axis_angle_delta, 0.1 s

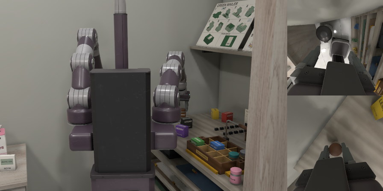R 642 -347 79, 32 -12 -94, -35 -94 0, 42. L 431 162 132, 0 0 -100, 0 -100 0, 94. Base. Camera -1270 -67 605, 97 -2 -22, -2 -100 -1

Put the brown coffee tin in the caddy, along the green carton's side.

right position: -2.1 -0.2 3.7; rotation: 0.00 -0.05 1.00 1.2; gripper: 3.8
left position: 0.0 0.0 0.0
base: 0.0 0.0 0.0
